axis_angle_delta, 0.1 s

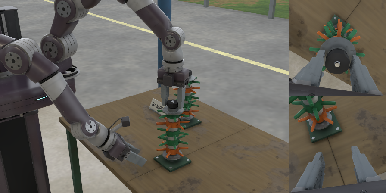R 429 278 87, 17 73 -66, 97 -22 0, 50. L 421 433 237, 1 0 -100, 90 44 1, 47. Base. Camera 1242 -243 731, -76 52 -40, 57 82 -2

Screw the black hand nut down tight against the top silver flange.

right position: 0.0 0.0 0.0
left position: 0.0 0.0 0.0; rotation: -0.58 0.80 0.14 0.2; gripper: 0.3
base: 0.0 0.0 0.0
